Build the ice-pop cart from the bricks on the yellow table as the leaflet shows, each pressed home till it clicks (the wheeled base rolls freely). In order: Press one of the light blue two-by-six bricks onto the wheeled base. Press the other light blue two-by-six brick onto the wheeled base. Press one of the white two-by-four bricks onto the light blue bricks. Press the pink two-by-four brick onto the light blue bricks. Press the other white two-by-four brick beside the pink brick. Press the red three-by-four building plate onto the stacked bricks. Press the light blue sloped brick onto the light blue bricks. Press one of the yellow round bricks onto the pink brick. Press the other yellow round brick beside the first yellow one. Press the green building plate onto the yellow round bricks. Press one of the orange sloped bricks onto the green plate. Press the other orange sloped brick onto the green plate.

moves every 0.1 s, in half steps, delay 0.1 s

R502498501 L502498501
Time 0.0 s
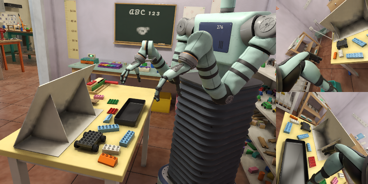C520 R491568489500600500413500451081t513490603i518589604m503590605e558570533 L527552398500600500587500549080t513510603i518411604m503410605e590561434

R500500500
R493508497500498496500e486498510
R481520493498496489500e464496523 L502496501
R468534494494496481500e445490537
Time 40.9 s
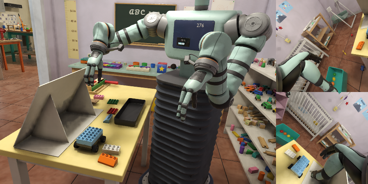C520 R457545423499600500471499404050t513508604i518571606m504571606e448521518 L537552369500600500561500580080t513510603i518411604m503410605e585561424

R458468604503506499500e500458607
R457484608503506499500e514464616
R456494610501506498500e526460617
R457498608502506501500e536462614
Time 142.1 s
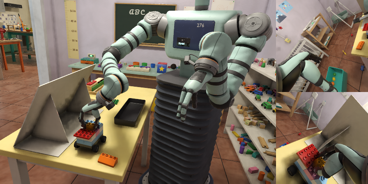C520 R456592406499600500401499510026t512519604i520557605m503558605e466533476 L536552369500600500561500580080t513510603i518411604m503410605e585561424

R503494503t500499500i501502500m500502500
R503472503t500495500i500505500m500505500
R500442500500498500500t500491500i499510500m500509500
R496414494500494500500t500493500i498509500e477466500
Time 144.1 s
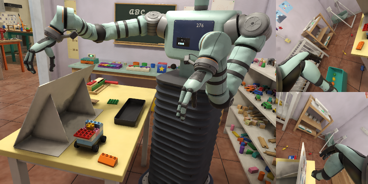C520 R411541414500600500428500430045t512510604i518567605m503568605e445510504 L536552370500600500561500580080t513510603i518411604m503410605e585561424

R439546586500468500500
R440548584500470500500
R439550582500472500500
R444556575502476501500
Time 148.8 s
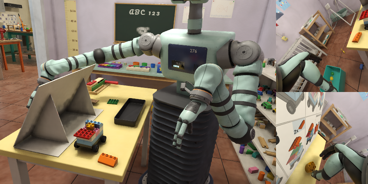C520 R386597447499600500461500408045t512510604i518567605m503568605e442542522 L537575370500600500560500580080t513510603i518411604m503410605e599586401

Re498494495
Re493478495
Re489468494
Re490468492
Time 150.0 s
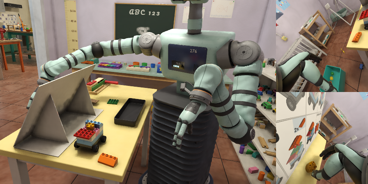C520 R385599447500600500461500408044t512511604i518567605m504567605e440533521 L537576370500600500560500580080t513510603i518411604m503410605e599586401

R502534501
R503532499
R503528499
R504520501
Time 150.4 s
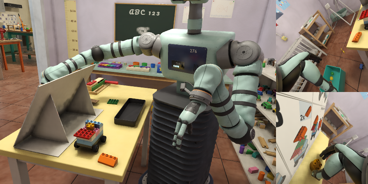C520 R385607447500600500461500408043t512511604i518567605m504567605e441538519 L537576370500600500560500580080t513510603i518411604m503410605e599586401

R504512501
R502504501
hold
hold
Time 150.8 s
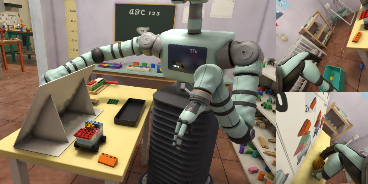C520 R385609447500600500461500408043t512511604i518567605m504567605e441540518 L537576370500600500560500580080t513510603i518411604m503410605e599586401

Rt500503500i500497500m500498500
Rt500505500i500495500m500495500
Ri500495500
Rt500504500i500495500m500495500
Rt500504500i500495500m500495500
Ri500495500m500495500
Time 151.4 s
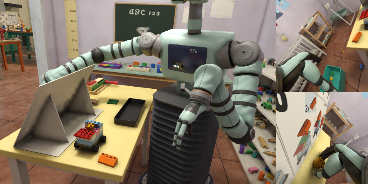C520 R385609447500600500461500408033t512516604i518561605m504562605e441540518 L537576370500600500560500580080t513510603i518411604m503410605e599586401

Rt500503500i500495500m500495500
Rt500499500i500499500m500495500
Rm500495500
Rt501510498i500493498m500498499
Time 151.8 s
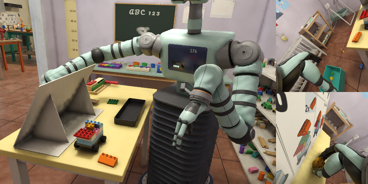C520 R385609447500600500461500408029t512516604i518558606m504557605e441540518 L537576370500600500560500580080t513510603i518411604m503410605e599586401

Rt502521495i499487496m500496498
Rt502519496i499489497m500498498
Rt501518496i499489497m500496498
Rt501519495i500488496m500495498
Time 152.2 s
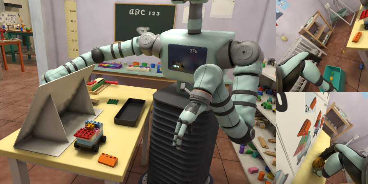C520 R385609447500600500461500408025t513519604i517557605m504557605e441540518 L537576370500600500560500580080t513510603i518411604m503410605e599586401

R504492501
R504480501
R502462501
R503442499
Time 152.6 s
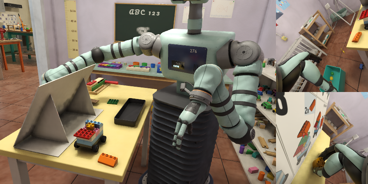C520 R385607447500600500461500408025t512519604i518557605m504557605e440537519 L537576370500600500560500580080t513510603i518411604m503410605e599586401

R504428500
R502430501t503520494i499487496m500494498
R502440501t503522493i499485495m500493497
R502454501
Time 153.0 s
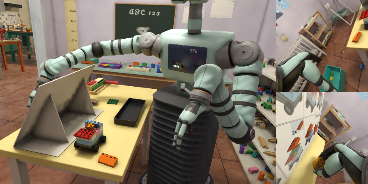C520 R385593447500600500461500408025t512519604i518557605m503557605e439529523 L537576370500600500560500580080t513510603i518411604m503410605e599586401

R502468501
R502482501
hold
R504496500
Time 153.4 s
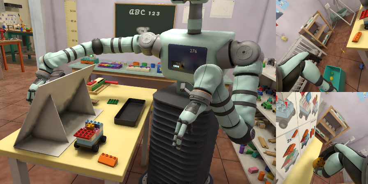C520 R385588447500600500461500408024t512519604i519557605m503557604e439528523 L537576370500600500560500580080t513510603i518411604m503410605e599586401

hold
R502494501 L502496501
R502484501e502496494 L502486501e492492510
R504468501e506492496 L504470501e485478522
R504454501e508486495 L504456501e486462527
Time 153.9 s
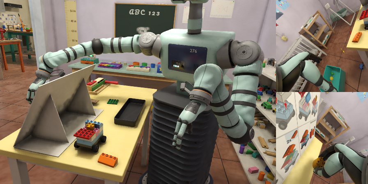C520 R385585447500600500461500408024t512519604i519557605m503557604e440526523 L536574369500600500560500580080t513510603i518411604m503410605e597584404

R504446501e510482491 L505446504497500501500e480456531
R504446501e510480491 L504446501e478454530
R504452501499500502500e510478491 L503452499e482454525
R503460499e511476489 L503458499e490454520
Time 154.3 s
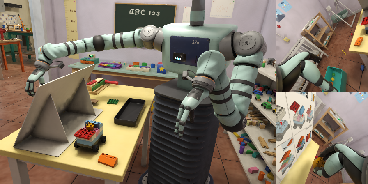C520 R385574447500600499461499408024t512519604i519557605m503557604e442521523 L537563370499600499560501580080t513510603i518411604m503410605e592574411

R503462499e509476486 L502462501e497456518
R503460499e510476485 L502462501e495456519
R504458501e510476485 L502458501500500500500e487454523
R504458501500500500500e510476485 L504458501e484454526
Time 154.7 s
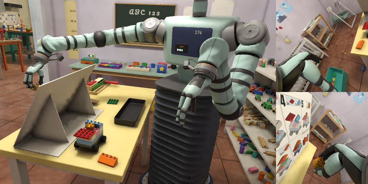C520 R385566447499600499461499408024t512519604i519557605m503557604e444515521 L537554370500600499560501580080t513510603i518411604m503410605e590564416

R504466501e512478481 L504464501e485456528
R504478500e513482477 L503476499501500498500e493460529
R503490499502500501500e510496480 Le487476529
Rt503524492i498484495m501493498
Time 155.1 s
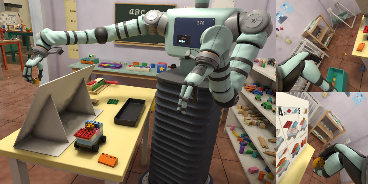C520 R385560447500600499462499408024t512519604i519557605m503556604e447511517 L536547370500600500561500580080t513510603i518411604m503410605e587556423

L503500499
hold
hold
R508468501
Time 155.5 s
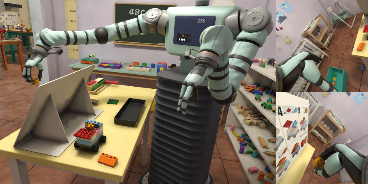C520 R385561447500600500461500408025t513520604i517557605m504557605e447512517 L536548369501600500561500580080t513510603i518411604m503410605e586557424

R513440499
R527420487t503524492i500482494m500492497
R544412474t503525491i500481494
R567424464
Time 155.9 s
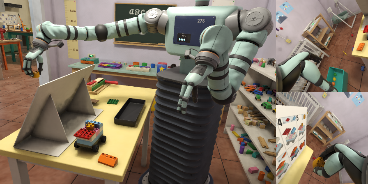C520 R389548445499600500461500408025t513520604i518557605m504557605e445505521 L536548370500600500561500580080t513510603i518411604m503410605e586557424

R586440454
R595460446
R601476442
R604488441
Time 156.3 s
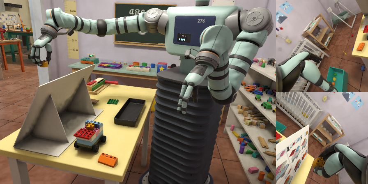C520 R407537434499600500461500408024t513520604i519557605m503557605e445502522 L537548370500600500561500580080t513510603i518411604m503410605e586557423

R604490441
R603492443499494497500
R603494443499490497500
R602504445501484498500
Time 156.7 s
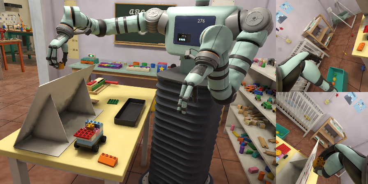C520 R430536421500600500464500407024t513520604i519557605m503557605e444503514 L536548369501600500561500580080t513510603i518411604m503410605e586557424

R600518446500480500500
R588542450500478500500
R574566458498476499500
R553588473498474499500
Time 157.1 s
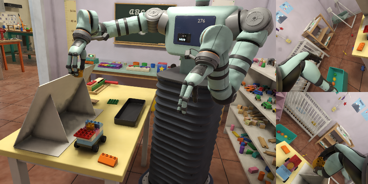C520 R450544409500600500478500402024t513520604i519557605m503557605e447511504 L537548369500600500561500580080t513510603i518411604m503410605e586557424

R533600487500476500500
R517604494500480500500
R507600498498482499500
R504588501498486499500
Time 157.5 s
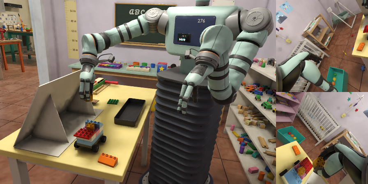C520 R456566406500600500495500400024t513520604i519557605m503557605e452523503 L537548369500600500561500580080t513510603i518411604m503410605e586557424

R501570503499492502500
R501552503
R501536503500500500500
R502518501
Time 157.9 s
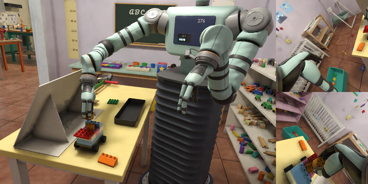C520 R456581406500600500501500400024t513520604i519557605m503557605e456529502 L537548369500600500561500580080t513510603i518411604m503410605e586557424

hold
hold
hold
R502496505497500497500
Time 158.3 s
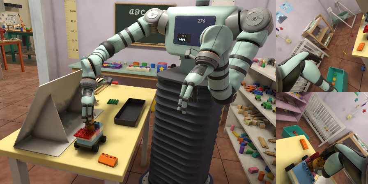C520 R456583406500600500501500400024t513520604i519557605m503557605e456529502 L537548369500600500561500580080t513510603i518411604m503410605e586557424

R503498508496500494500
R502504507
R501510503499498497500
hold
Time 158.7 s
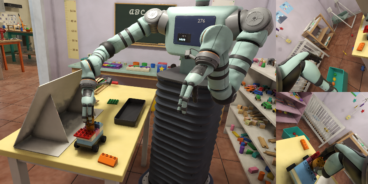C520 R456585407504600498501498400024t513520604i519557605m503557605e456530503 L537548370500600500561500580080t513510603i518411604m503410605e586557424

hold
hold
R504498501501502503500
R504500501
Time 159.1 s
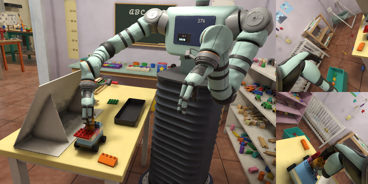C520 R456585407503600498501498400024t513520604i519557605m503557605e457530503 L537548369500600500561500580080t513510603i518411604m503410605e586557424

R502500501
R502500501
R502500501
R502502501
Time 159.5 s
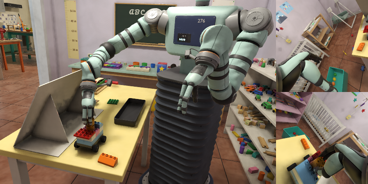C520 R456586407503600499501499400024t513520604i519557605m503557605e457530503 L537548369500600500561500580080t513510603i518411604m503410605e586557424

R502504501
R502504501i498481492m501492497
R502504501
hold
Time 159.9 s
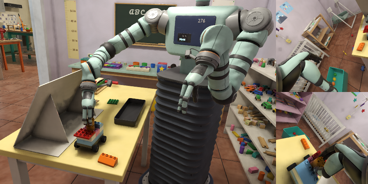C520 R456586407503600498501498400024t512520604i518556605m504557605e457531503 L537548370500600500561500580080t513510603i518411604m503410605e586557424

hold
R501504503t503526491i499482494m500493498
Rt503528490i499481493m500492498
R501506503t504533486i500477491m500490497
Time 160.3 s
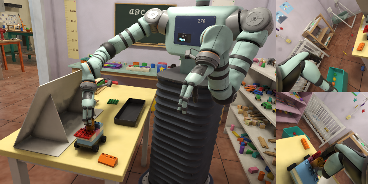C520 R456586407503600498501498400025t512520604i516557605m504557605e457531503 L537548369500600500561500580080t513510603i518411604m503410605e586557423

R501510503t504534486
R501514503t505534486
R502514501i495477490m501489496
R503516503
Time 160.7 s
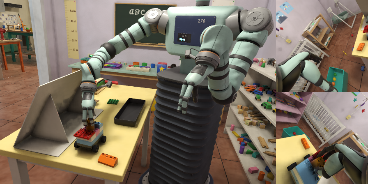C520 R456587407503600498500498400023t512521603i523554605m504557605e457531502 L537548370500600500561500580080t513510603i518411604m503410605e586557423

R501518503i494480492m500488496
hold
R496518505
hold
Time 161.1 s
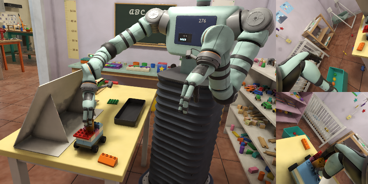C520 R457587406503600498501498400024t509521603i516556605m503558605e458531502 L537548369500600500561500580080t513510603i518411604m503410605e586557423

L497498501
hold
R495514507t505522493i500485495m501491497
R495506507t501505499i500496499m500498499
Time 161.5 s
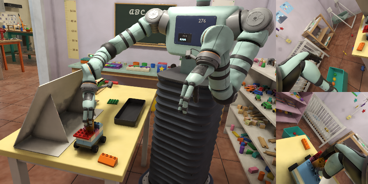C520 R457587407503600498501498400024t509521603i517556605m503558605e458531502 L537548370500600500561500580080t513510603i518411604m503410605e587557423

R496500505t500499500i500501500m500501500
R497498503t500498500i499501500m500501500
Rt500498500i499502500m500502500
Rt499498500i499502500m500502500
